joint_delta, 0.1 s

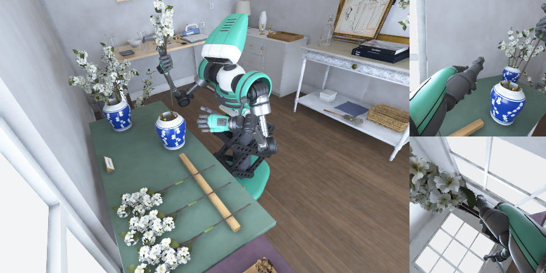R joints 49 25 -6 128 110 -46 69, 370 -49 1289, -52 78 35, 85 47 23, 0, tips 54 100 77, 22 46 56, 5 45 53, -13 42 46, -30 46 59. L joints 14 25 40 132 101 -90 18, 381 235 1047, 2 -84 -54, -89 24 -39, 0, tips 64 -95 80, 22 -64 95, 5 -66 100, -12 -61 95, -30 -56 82. Torso joints 182. Base. Camera 785 972 1591, -37 -71 -60, -85 51 -9

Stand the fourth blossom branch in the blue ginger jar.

R503501496500497501502500t501500500i500502500m500502500r500501499l500501500 L499500503498502498498500t500499500i500500500m500500501r500500500l500500500 B502471502
